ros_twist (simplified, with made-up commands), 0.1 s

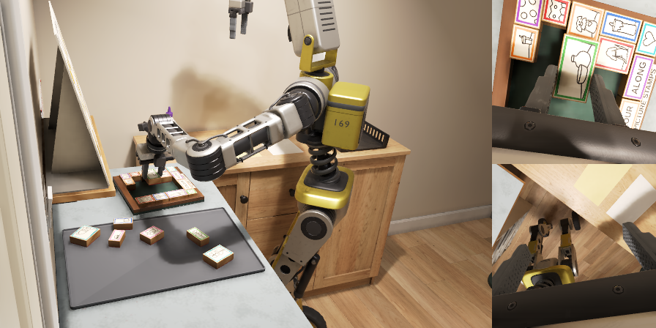R 387 -253 451, 0 0 -100, 0 -100 0, 110. L 486 222 64, 27 -25 -93, -68 -74 0, 40. Base. Camera -180 1444 756, 25 -87 -42, -95 -31 7

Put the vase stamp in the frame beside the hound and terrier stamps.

right_twist: {linear: {x: 0.000, y: 0.000, z: 0.000}, angular: {x: 0.00, y: 0.00, z: 0.00}}
right_gripper: {position: 0.110}
left_twist: {linear: {x: -0.001, y: -0.001, z: -0.052}, angular: {x: 0.00, y: 0.00, z: 0.00}}
left_gripper: {position: 0.031}
cmd_vel: {linear: {x: 0.000, y: 0.000}, angular: {z: 0.00}}
